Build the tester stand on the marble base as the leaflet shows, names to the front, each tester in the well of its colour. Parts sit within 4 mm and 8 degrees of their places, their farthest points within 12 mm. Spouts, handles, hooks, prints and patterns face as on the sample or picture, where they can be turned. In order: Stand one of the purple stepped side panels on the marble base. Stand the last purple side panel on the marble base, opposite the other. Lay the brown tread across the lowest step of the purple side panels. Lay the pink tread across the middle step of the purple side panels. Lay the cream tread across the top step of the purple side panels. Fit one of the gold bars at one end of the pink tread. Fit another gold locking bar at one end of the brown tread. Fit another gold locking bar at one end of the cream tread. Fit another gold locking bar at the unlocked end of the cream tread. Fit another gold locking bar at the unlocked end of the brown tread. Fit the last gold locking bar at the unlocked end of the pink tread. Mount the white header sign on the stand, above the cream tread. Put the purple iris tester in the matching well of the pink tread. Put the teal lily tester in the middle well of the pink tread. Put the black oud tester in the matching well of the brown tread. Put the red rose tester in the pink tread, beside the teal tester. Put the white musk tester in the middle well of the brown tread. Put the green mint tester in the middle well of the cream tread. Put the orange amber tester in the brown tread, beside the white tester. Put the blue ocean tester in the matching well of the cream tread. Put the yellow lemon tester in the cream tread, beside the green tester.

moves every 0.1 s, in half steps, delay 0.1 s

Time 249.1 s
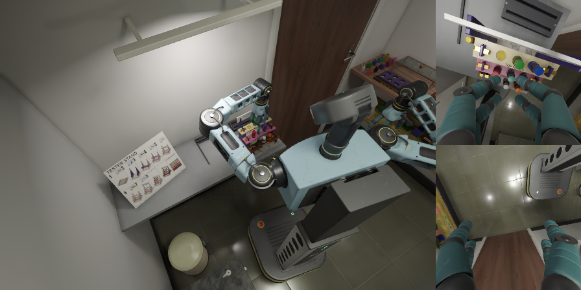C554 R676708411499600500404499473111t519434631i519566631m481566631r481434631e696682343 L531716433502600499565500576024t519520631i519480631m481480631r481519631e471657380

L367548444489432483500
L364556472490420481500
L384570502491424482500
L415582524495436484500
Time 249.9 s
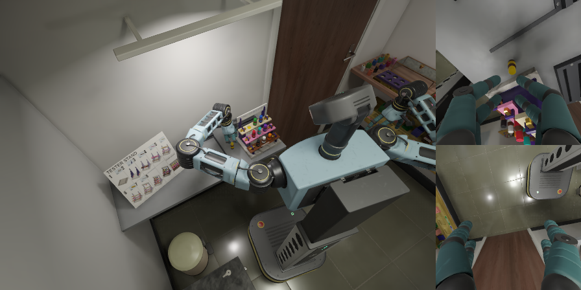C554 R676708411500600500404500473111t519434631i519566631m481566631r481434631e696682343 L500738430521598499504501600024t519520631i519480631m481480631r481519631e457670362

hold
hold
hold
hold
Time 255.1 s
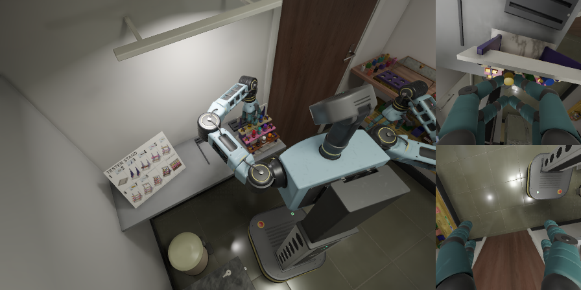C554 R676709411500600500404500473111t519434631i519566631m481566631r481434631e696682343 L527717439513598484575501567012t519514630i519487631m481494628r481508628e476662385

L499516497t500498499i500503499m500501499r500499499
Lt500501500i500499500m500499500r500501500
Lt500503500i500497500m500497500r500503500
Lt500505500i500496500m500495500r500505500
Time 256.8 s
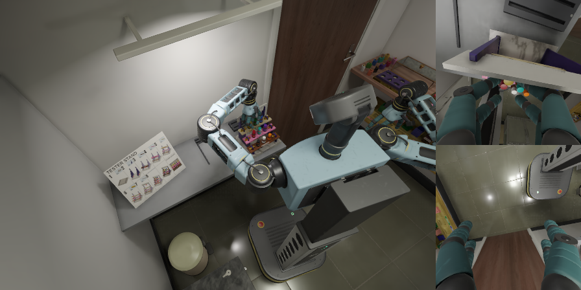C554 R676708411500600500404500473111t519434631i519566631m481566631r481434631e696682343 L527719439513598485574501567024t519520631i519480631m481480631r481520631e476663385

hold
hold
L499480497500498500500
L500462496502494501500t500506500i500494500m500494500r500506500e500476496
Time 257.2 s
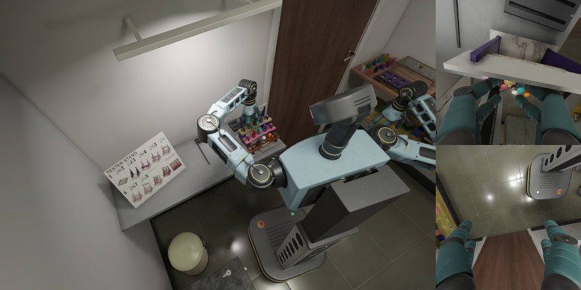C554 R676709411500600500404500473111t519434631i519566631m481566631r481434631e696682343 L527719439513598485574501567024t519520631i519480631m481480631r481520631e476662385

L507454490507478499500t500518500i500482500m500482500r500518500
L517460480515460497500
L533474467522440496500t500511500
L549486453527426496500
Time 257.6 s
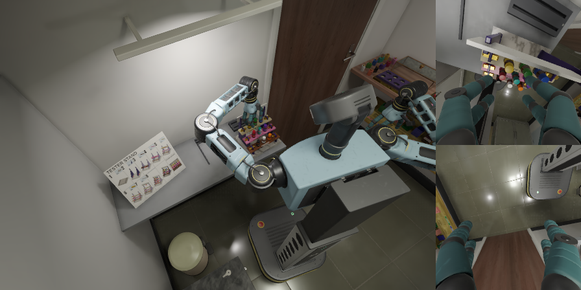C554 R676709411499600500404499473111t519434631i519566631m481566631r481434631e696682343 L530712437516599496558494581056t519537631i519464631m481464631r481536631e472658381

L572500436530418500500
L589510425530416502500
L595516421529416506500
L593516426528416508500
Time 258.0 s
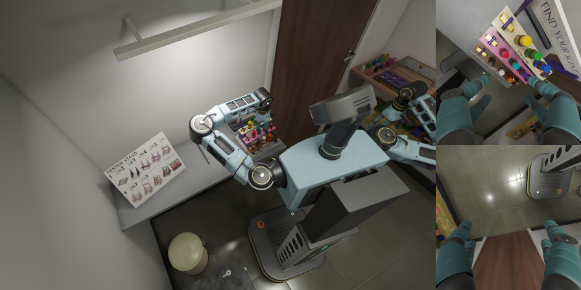C554 R676708410500600500404500474111t519434631i519566631m481566631r481434631e696682343 L542713427511598519518479596059t519538631i519463631m481462631r481537631e470654378

L580516438526416511500e602446560
L567514449523420512500e622448559
L549510462519434512500e613464548
L534506473512452511500
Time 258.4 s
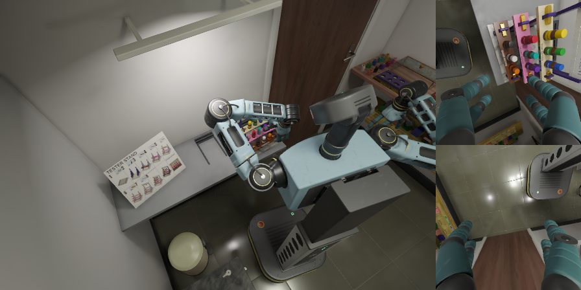C554 R676709411500600500404500473111t519434631i519566631m481566631r481434631e696682343 L557716417487592536468462587059t519538631i519462631m481462631r481538631e491643389

L517502484506472505500
hold
hold
L499500497500500500500
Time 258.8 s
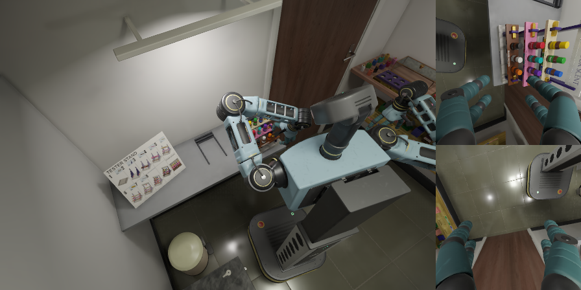C554 R676708411500600500404500473111t519434631i519566631m481566631r481434631e696682343 L559716415480591536459459581059t519538631i519462631m481462631r481538631e498642391

L499500497
hold
hold
hold
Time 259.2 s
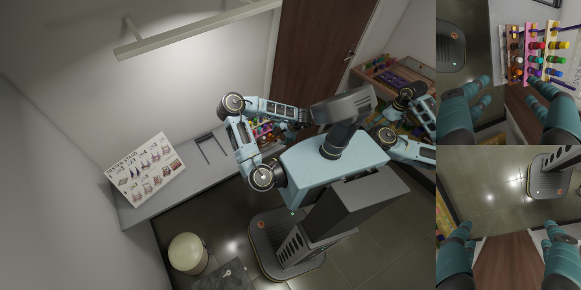C554 R676709411499600500404500473111t519434631i519566631m481566631r481434631e696682343 L559716415480591536459458581059t519538631i519462631m481462631r481538631e498642391

hold
hold
hold
hold
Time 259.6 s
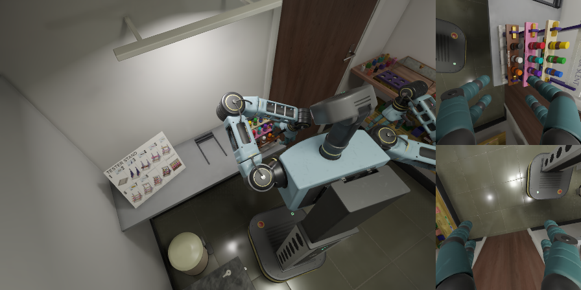C554 R676708411500600500404500473111t519434631i519566631m481566631r481434631e696682343 L559716415480591536459459581059t519538631i519462631m481462631r481538631e498642391

hold
hold
hold
hold
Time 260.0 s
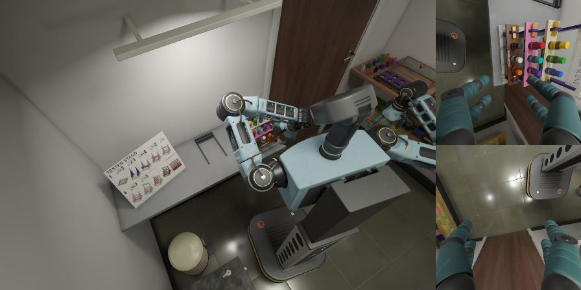C554 R676709411500600500404500473111t519434631i519566631m481566631r481434631e696682343 L559716415480591536459459581059t519538631i519462631m481462631r481538631e498642391

done
